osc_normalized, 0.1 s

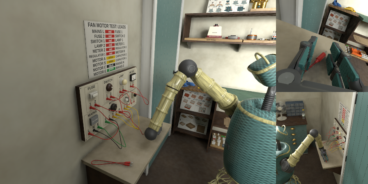R 635 -209 812, -17 -94 -29, -98 18 0, 33. Base. Camera 617 921 1500, 15 -93 -34, -99 -17 2

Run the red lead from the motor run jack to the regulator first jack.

[0.000, 0.000, -0.010, 0.000, 0.000, 0.000, 0.41, 0.000, 0.000, 0.000]
